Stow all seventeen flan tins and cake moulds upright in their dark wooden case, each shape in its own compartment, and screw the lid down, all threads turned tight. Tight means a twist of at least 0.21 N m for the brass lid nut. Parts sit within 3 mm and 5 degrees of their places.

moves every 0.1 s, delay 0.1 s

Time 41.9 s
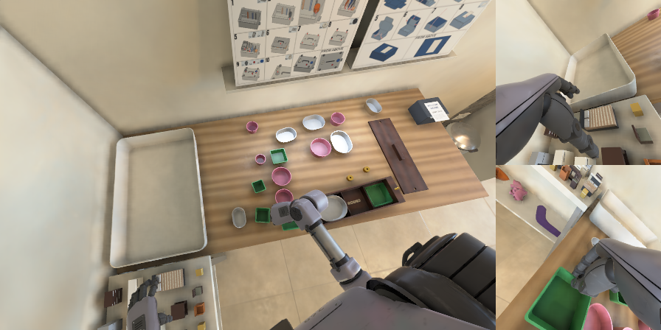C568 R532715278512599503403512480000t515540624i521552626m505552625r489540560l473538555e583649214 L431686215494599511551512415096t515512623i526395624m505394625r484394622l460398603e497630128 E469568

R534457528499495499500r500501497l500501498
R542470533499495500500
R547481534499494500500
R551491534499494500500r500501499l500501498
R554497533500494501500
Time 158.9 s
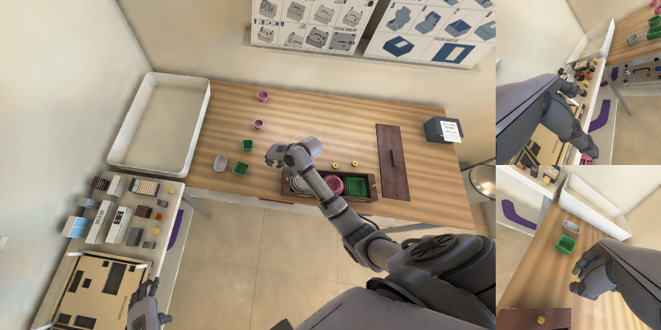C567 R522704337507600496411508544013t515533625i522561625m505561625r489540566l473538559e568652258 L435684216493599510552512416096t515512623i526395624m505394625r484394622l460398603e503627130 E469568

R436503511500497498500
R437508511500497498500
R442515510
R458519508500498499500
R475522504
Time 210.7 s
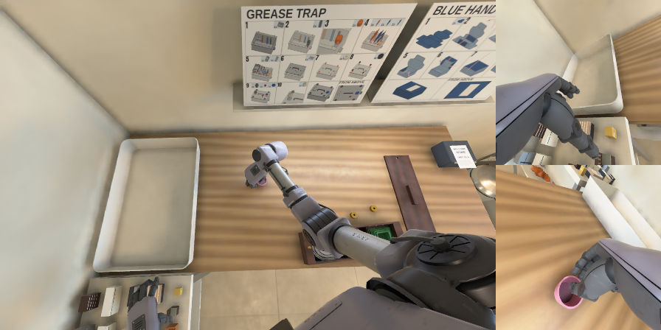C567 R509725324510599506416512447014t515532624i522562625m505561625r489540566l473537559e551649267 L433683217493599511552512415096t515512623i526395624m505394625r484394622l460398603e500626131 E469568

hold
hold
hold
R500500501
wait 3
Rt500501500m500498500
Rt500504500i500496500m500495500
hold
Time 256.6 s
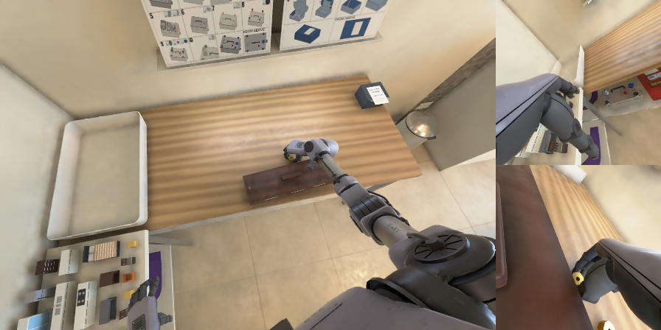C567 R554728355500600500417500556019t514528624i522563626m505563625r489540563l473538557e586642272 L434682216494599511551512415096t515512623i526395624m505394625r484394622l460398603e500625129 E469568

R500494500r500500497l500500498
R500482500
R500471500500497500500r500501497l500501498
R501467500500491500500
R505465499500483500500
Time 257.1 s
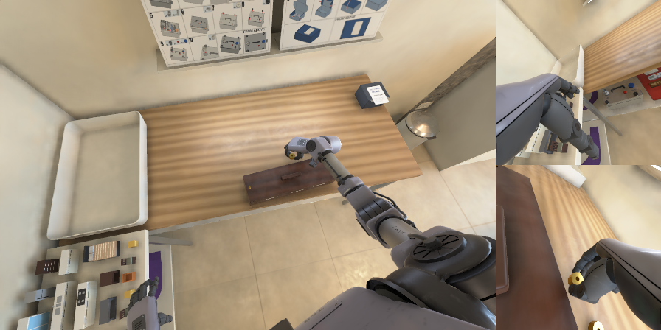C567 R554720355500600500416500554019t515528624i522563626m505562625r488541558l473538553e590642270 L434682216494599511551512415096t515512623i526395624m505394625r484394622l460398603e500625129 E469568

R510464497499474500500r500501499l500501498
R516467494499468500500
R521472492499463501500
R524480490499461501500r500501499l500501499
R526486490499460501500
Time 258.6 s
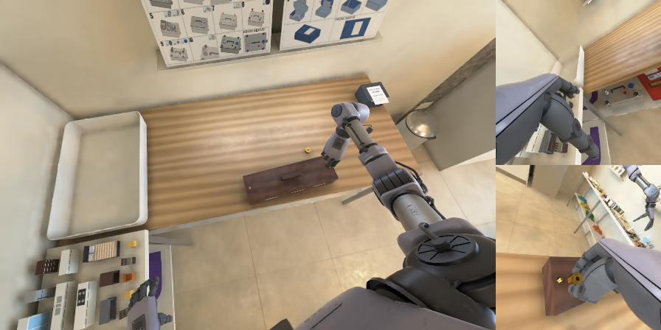C567 R591700339500600501460500409019t515528624i522563626m505562625r488543556l472540551e598629287 L434682216494599511551512415096t515512623i526395624m505394625r484394622l460398603e500625129 E469568

R503500499499498499500
hold
R499500500
hold
hold
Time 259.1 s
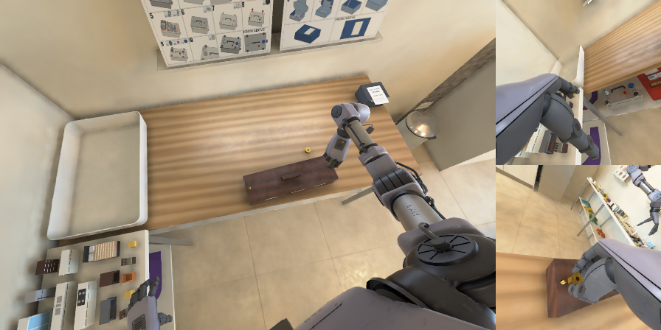C567 R592700338500600500463500407019t515528624i522563626m505562625r488543556l472540551e599629287 L434682216494599511551512415096t515512623i526395624m505394625r484394622l460398603e500625129 E469568

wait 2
R502501499
R503503498
R503504498
R503505498
R503505498
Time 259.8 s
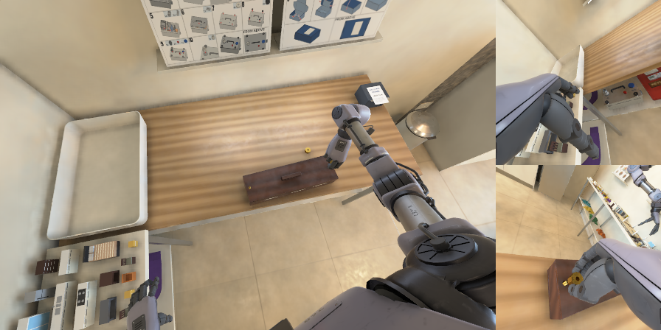C567 R593701338500600500462500407019t515528624i522563626m505562625r488543556l472540551e599629287 L434682216494599511551512415096t515512623i526395624m505394625r484394622l460398603e500625129 E469568

R503505498
R502505499
R501505500
R500505500t503520494i499487496m500491496
R500505499t503516496i499488497m500493497
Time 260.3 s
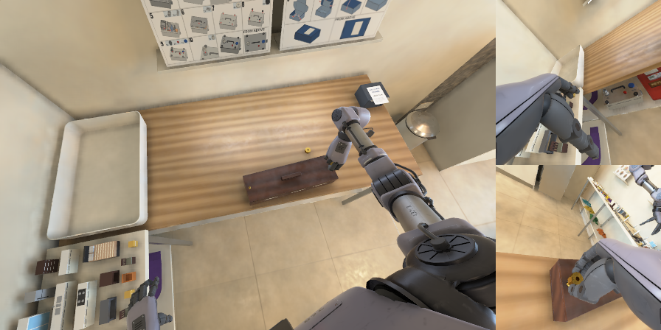C567 R594704337500600500462500407019t515528624i522563626m505562625r488543556l472540551e598630287 L434682216494599511551512415096t515512623i526395624m505394625r484394622l460398603e500625129 E469568

R500505499
R500506500i499488496
R500506500t502518495
R500506500
R501504500
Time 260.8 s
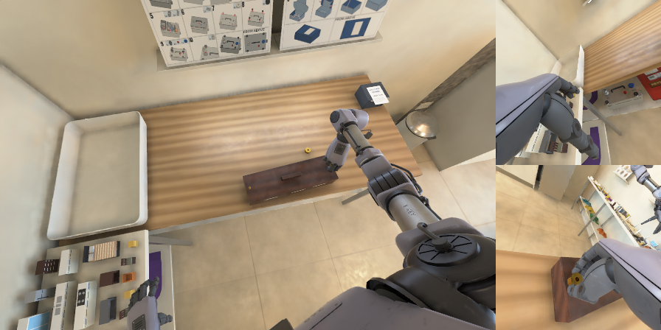C567 R594707337500600500462500407020t516527625i522562626m505561625r488543556l472540551e596630287 L434682216494599511551512415096t515512623i526395624m505394625r484394622l460398603e500625129 E469568

R500502500t503521494
R501501500i499488496m500493497
Rt503523493i499487496m500492497
Rt503525492i499486495m500491496
hold
R500500500
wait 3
R501500500500503500500
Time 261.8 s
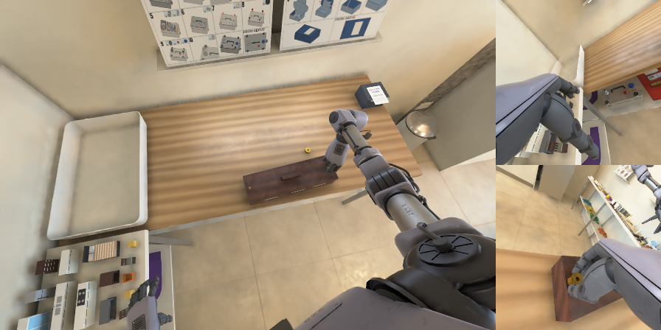C567 R594708337500600500462500407019t515528625i522562626m505562625r488543556l472540551e594630288 L434682216494599511551512415096t515512623i526395624m505394625r484394622l460398603e500625129 E469568

R501501500500507500500
R501501499500516500500t503523493
R500501499501526500500
R500501499501539500500
R500501500500550501500
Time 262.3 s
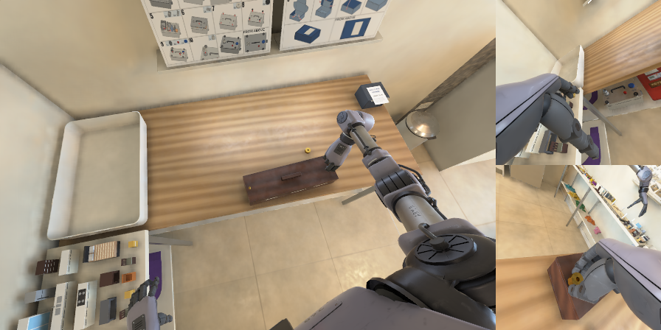C567 R594708337501600500437501422019t515528625i522562626m505562625r488543556l472540551e600629286 L434682216494599511551512415096t515512623i526395624m505394625r484394622l460398603e500625129 E469568

R500501500500556501500
R500501500501557501500t504522493i499487495m500492496
R500501500501559501500
R500501500501557501500
R500501499500549501500
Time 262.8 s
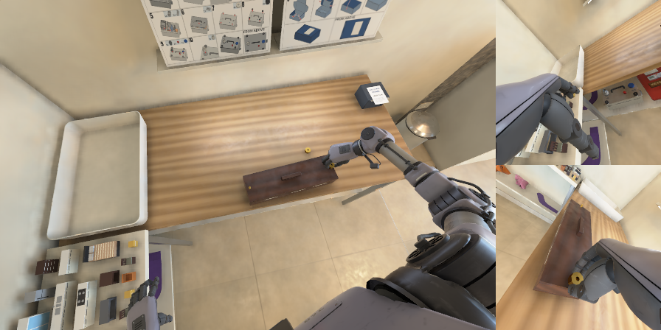C567 R594708337501600500402501522019t516528625i522563626m505562624r488543556l472540551e628615268 L434682216494599511551512415096t515512623i526395624m505394625r484394622l460398603e499625129 E469568

R500501499501540501500
R500501500501536500500
R500501499501535500500
R500501499501533501500
R499500500501533501500
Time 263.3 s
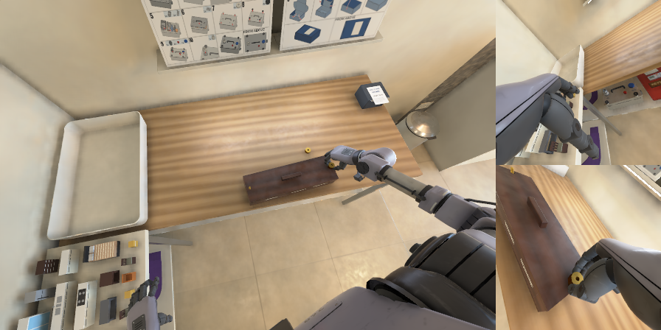C567 R594708337500600499437501578019t516528624i522563626m505562624r488543556l472540551e632616255 L434682216494599511551512415096t515512623i526395624m505394625r484394622l460398603e500625129 E469568

R499500500501534500500
R499501500501537500500
R499501500501540500500
R499500500501544500500
R500501501501551499500
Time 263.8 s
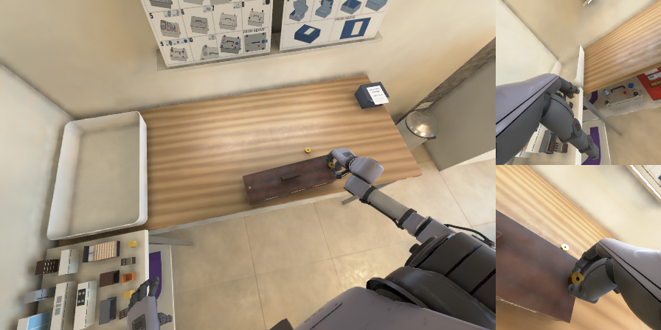C567 R594708337500600499492501600019t515528624i522563626m505562624r488543556l472540551e626625245 L434682216494599511551512415096t515512623i526395624m505394625r484394622l460398603e500625129 E469568

R500500501501556499500
R500500501500557499500
R500500501500559500500
R500500501500558499500
R500500501500558499500
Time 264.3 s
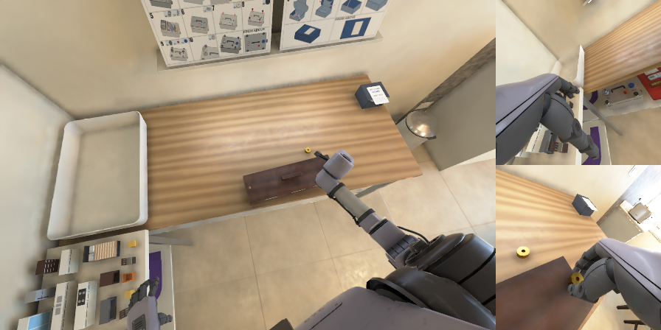C567 R594709337499600500586501552019t515528625i522562625m505562624r488543556l472540551e600643248 L434682216493599511551512415096t515512623i526395624m505394625r484394622l460398603e500625129 E469568

R501500501499558499500
R501500500499558499500
R501500500499555499500t502522493i499487496m500493498
R500500500499549499500
R500499500499543499500
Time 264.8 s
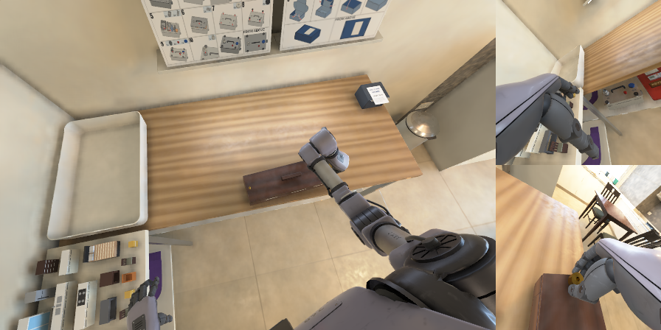C567 R594709337499600501593501464019t514528624i522562625m505562624r488543556l472540551e587645265 L434682216493599511551513415096t515512623i526395624m505394625r484394622l460398603e500625129 E469568

R501500500499530500500
R500500500499515500500
Rt505521494m500491497
R500500499
R500500499500500500500
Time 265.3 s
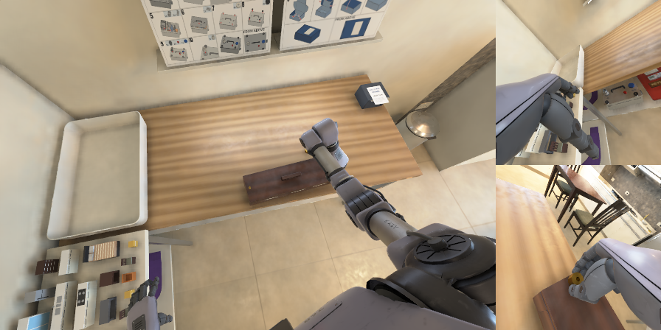C567 R594708337500600500575500434019t514528624i522562626m505562625r488543556l472540551e583642276 L434682216494599511551512415096t515512623i526395624m505394625r484394622l460398603e500625129 E469568

R500500500
R500500500500499500500t502512497i499493498m500496498
R500500500500496500500t500501500i500499500m500499500
R500500500500489500500t500499500i500501500m500501500
R500501501500478500500m500501500
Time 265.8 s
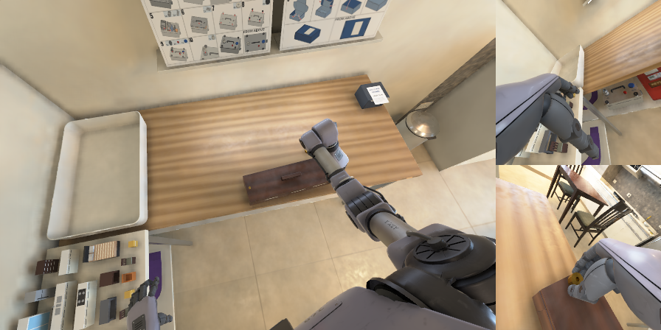C567 R594708337500600500580500439022t515526625i522563626m505563625r488543556l472540551e583642274 L434682216494599511551512415096t515512623i526395624m505394625r484394622l460398603e500625129 E469568

R500501501500466500500t500500499i500501500m500501500
R499500500501454500500t500499500m500501500
R499498500501446500500t500496500i500504500m500504500
R499498500500443500500t500495500i501508499m500508499r500498504l500498504
R500499500500442500500t500497500i501506500m500506500r500497506l501497505
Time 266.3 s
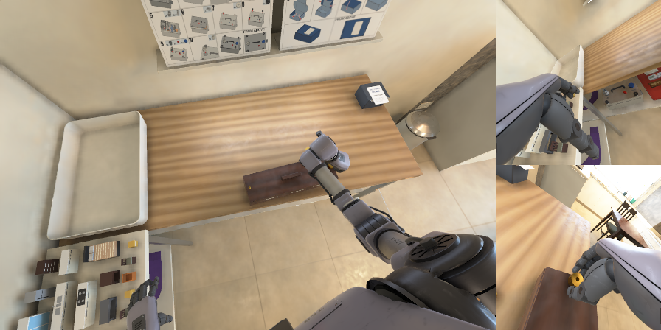C567 R594708338500600499598500519031t515523625i522568626m505568625r488542557l472540552e592646255 L434682216494599511551512415096t515512623i526395624m505394625r484394622l460398603e500625129 E469568

R500499500501444501500i500503500r500498508l501498506
R500499500501444501500t500501500l500499505
R499500499501442501500r500500504
R499500499501442501500l500500502
R499500499500443501500
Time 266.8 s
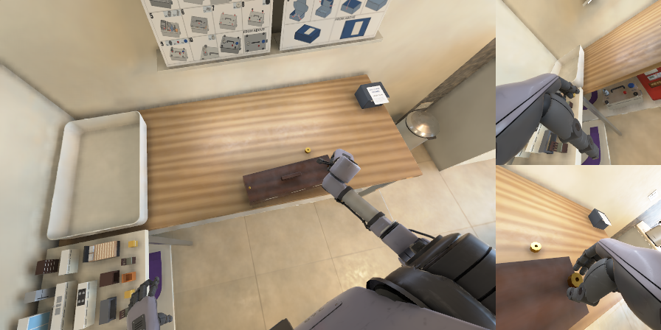C567 R594708337501600499543500590034t515522625i523571626m505572625r489540565l473537559e611638243 L434682216494599511551512415096t515512623i526395624m505394625r484394622l460398603e500625129 E469568

R500499500500447502500
R501499500500455502500
R501499500500460502500
R501499500500463501500
R501499501500467501500
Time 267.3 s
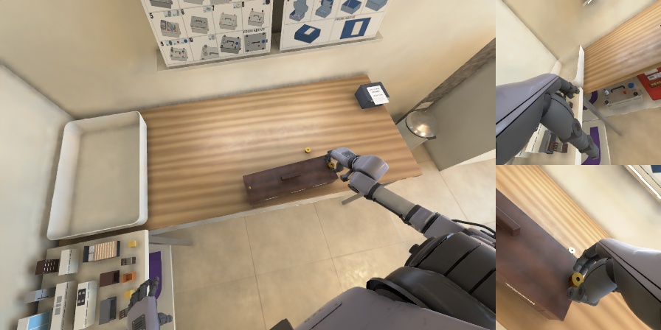C567 R594708337501600500453500588034t515522625i523571626m505572625r489540566l473537559e630619250 L434682216494599511551512415096t515512623i526395624m505394625r484394622l460398603e500625129 E469568

R501500501499468501500
R501500500499468501500
R501499500499467500500
R500498500499464500500
R499498501499462501500
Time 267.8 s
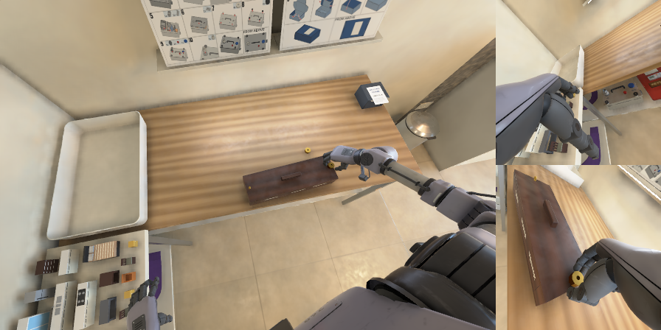C567 R594708336502600501411501545034t515522625i523571626m505572625r489540566l473537559e632612264 L434682216494599511551512415096t515512623i526395624m505394625r484394622l460398603e500625129 E469568

R499498501499455501500
R499499500498448501500
R499499500498445501500
R500499500498443500500
R500499500498443499500
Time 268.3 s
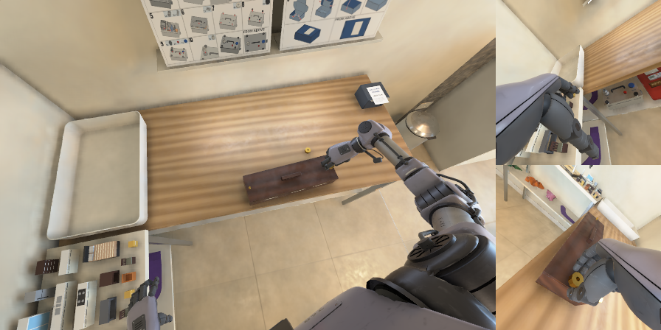C567 R595708337500600502411501455034t515522625i523571626m505572625r489540566l473537559e614624278 L434682216493599511551512415096t515512623i526395624m505394625r484394622l460398603e500625129 E469568

R499499500498444499500
R499498501498451499500
R499498500499459499500
R500499500499467499500
R500500500499473499500
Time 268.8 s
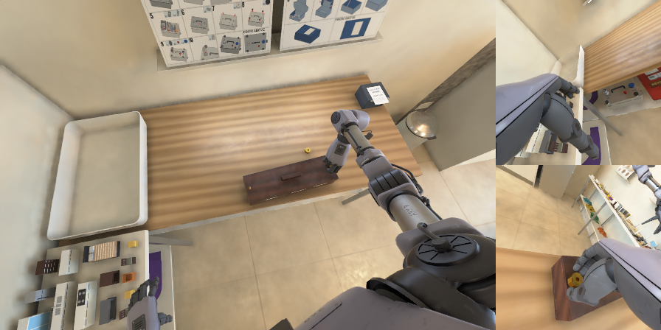C567 R595708337499600501469501405034t515522625i523571626m505572625r489540566l473537559e596630287 L434682216493599511551512415096t515512623i526395624m505394625r484394622l460398603e500625129 E469568

R499499500499483498500
hold
hold
R500500501500500500500
hold
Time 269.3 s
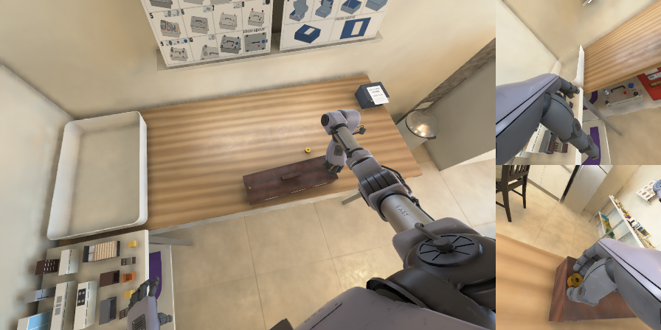C567 R594708337500600500489500401034t515522625i523571626m505572625r489540566l473537559e590632288 L434682216494599511551512415096t515512623i526395624m505394625r484394622l460398603e500625129 E469568

R500500500
Rt500501500i500497500m500499500
R500501500t500505500i499494500m500495500
R498503501500501500500t500508500i499494500m500492500
Rt500505500i499493500m500495500
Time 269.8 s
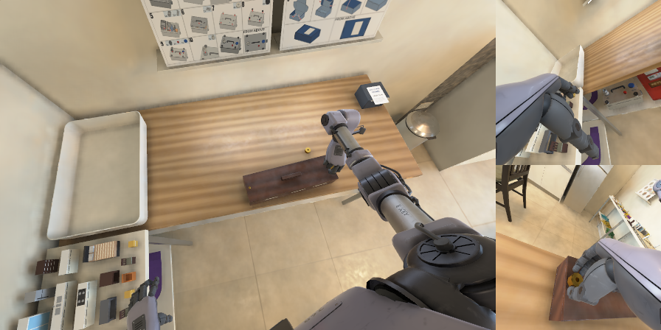C567 R594708337500600500488500401025t515526625i522566626m505567626r489540566l473537559e590632288 L434682216494599511551512415096t515512623i526395624m505394625r484394622l460398603e500625129 E469568

R499501500500502500500t500500499i499494500m500495500
R500500500500505500500t500504499i500497499m500499499
R500500500500508500500t501512497i500494498m500496498r500500498l500500499
R500500501500517500500t502520495i499492497m500493497r500500497l500500497
R499500500500527500500t502521494i499490497m500491497r500500497
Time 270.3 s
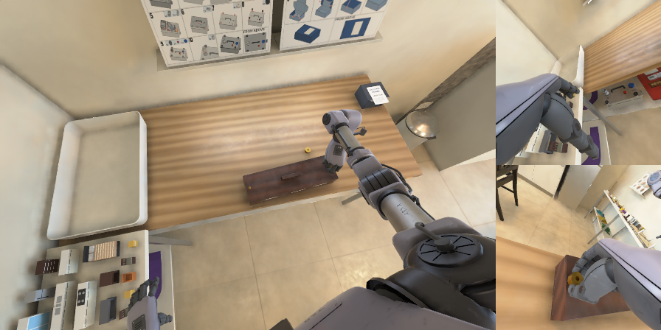C567 R594709337500600500474500403020t515529624i522564626m505564625r489540564l473537558e592631289 L434682216494599511551512415096t515512623i526395624m505394625r484394622l460398603e500625129 E469568

R500500500500540500500i499489497r500500497l500500497
R500501500500550500500i499488496m500491496r500500497l500500498
R500500500500555501500r500500497l500500498
R500500500501557501500r500501497l500501498
R500500500501558501500
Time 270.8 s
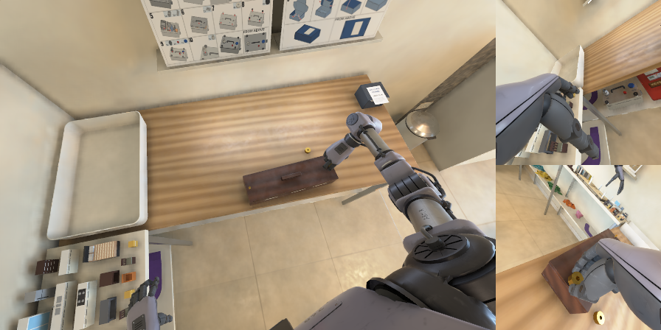C567 R594709337501600500409501460019t514529624i522563626m505563625r489540559l473538554e613625279 L434682216494599511551512415096t515512623i526395624m505394625r484394622l460398603e499625129 E469568

R500500501501556501500t503520494i499489497m500491497r500501498l500501498
R500500501501553501500
R501500500501549500500r500501498l500501498
R501500500501545500500
R500500500502538500500
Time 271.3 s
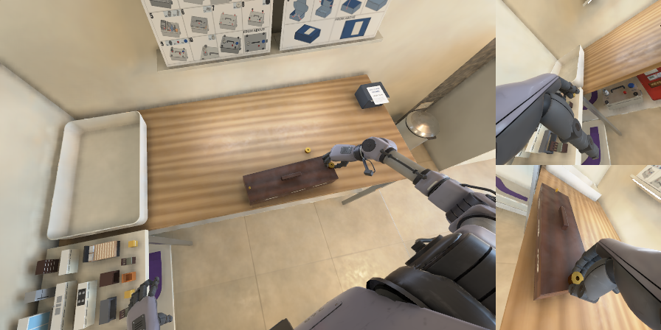C567 R594709337501600498413502550019t515529624i522564626m505564625r488542556l472539551e632613264 L434682216494599511551512415096t515512623i526395624m505394625r484394622l460398603e500625129 E469568

R500501500502534500500
R500500500501532500500
R500500500501533500500
R500500500501534500500
R500500500501535499500
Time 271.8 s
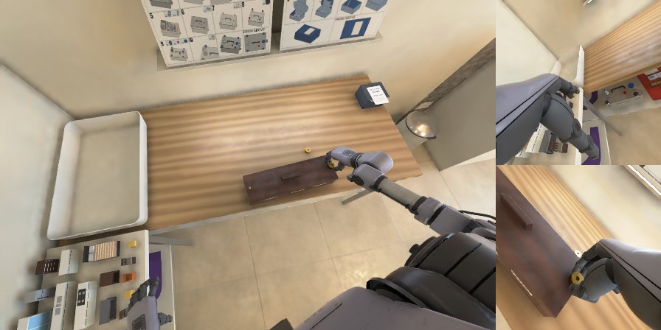C567 R594709337499600499458501591019t514529624i522564626m505564625r488542556l472539551e630620249 L434682216494599511551512415096t515512623i526395624m505394625r484394622l460398603e500625129 E469568

R500500500501539499500
R500500500501548499500
R500500500501555499500
R500500500500558498500
R500500501500557498500
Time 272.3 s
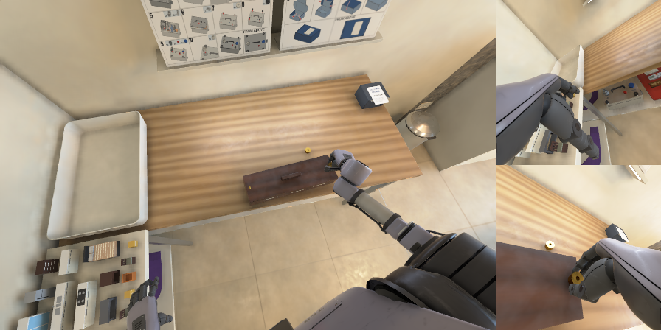C567 R594709337499600500534501594019t514530624i522564626m505564625r488542556l472539551e619632242 L434682216493599511551512415096t515512623i526395624m505394625r484394622l460398603e500625129 E469568

R500500500500557498500
R500500500500558499500
R500500500499558499500
R500500500498557499500
R500500500498557499500t504520493i499489496r500501500l500501500
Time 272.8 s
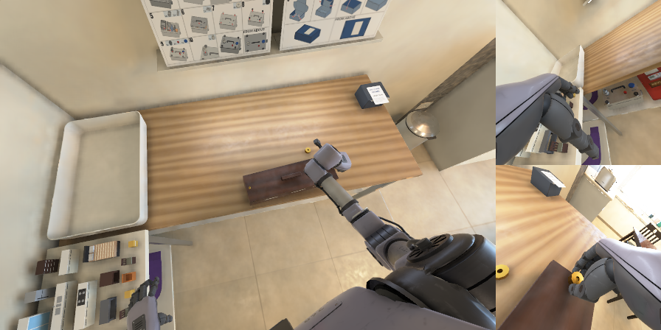C567 R594709337499600501598501518019t514529624i522563626m505564625r488542556l472539551e595645252 L434682216493599511551512415096t515512623i526395624m505394625r484394622l460398603e500625129 E469568

R500500499499556499500
R500499499499557499500
R499499499498544499500
R499499500498521499500
hold
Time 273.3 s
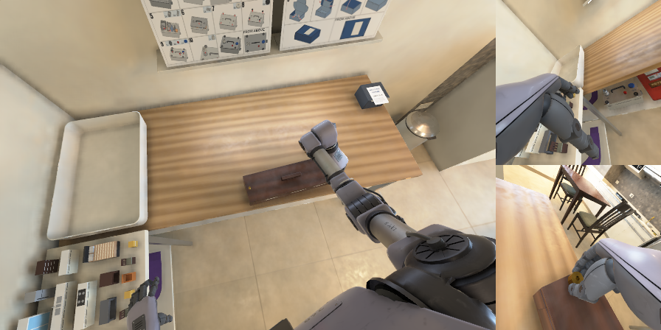C567 R594709337500600501576500435019t515529624i522564626m505564625r488543556l472540551e583643274 L434682216494599511551513415096t515512623i526395624m505394625r484394622l460398603e500625129 E469568

hold
hold
R500499500499497501500t501510497i500494498m500495498
R500499500500493501500t499500500i500499500m500499500
R500499500500482500500t500499500i500501500m500501500
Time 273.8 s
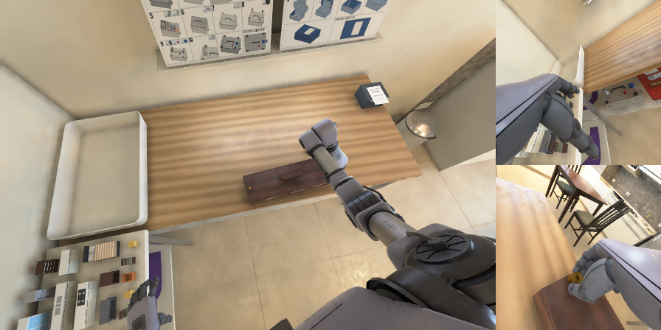C567 R594709337500600500577500436020t516529624i522564626m505564625r488543556l472540551e583642275 L434682216494599511551512415096t515512623i526395624m505394625r484394622l460398603e500625129 E469568

R500500500500471500500
R499500499500458500500t500500499i500501500m500501500
R500499499500449500500t500499500i500501500m500501500
R500498499500444500500t500495500i500505500m500505500
R500498500501442500500t499494500i501507499m500506500r500498504l500498504
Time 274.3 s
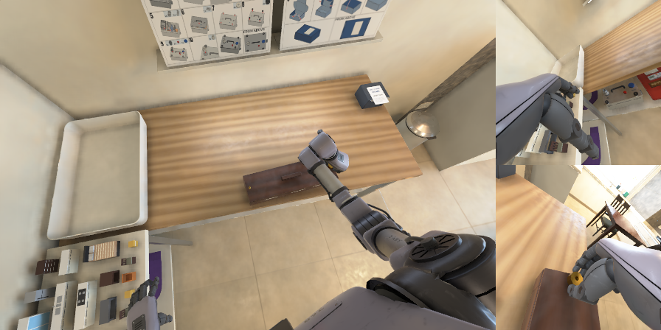C567 R594708337500600499600500499025t516527624i522567626m505566626r488543556l472540551e587646262 L434682216494599511551512415096t515512623i526395624m505394625r484394622l460398603e500625129 E469568

R500499500501442500500t499496500i500505499r500499505l501498505
R501500500501443501500i500501500r500499505l501498506
R500500500501444501500r500499505l500499504
R500500500500443501500i500499500r500499505l500500503
R500500500500442501500
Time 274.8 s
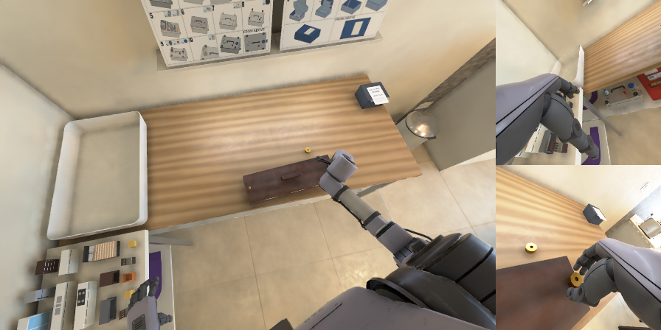C567 R594708337501600499551500586035t515522624i523572626m505571626r489541563l473538558e608639243 L434682216494599511551512415096t515512623i526395624m505394625r484394622l460398603e500625129 E469568

R501499500500444502500l500500501
R501499500500451502500
R500499501500460502500
R500499501500464502500
R502500501500466501500
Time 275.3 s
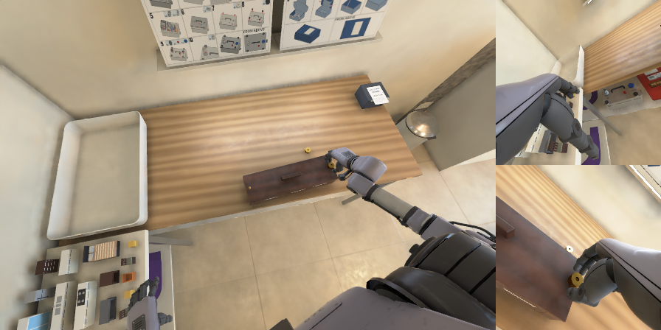C567 R594708337501600500465501594035t515522624i523571625m505571626r489541566l473538559e628623246 L434682216494599511551512415096t515512623i526395624m505394625r484394622l460398603e500625129 E469568

R502500501500467501500
R501499501499468501500
R500499501499467500500
R500499501499465500500
R499499501499463501500
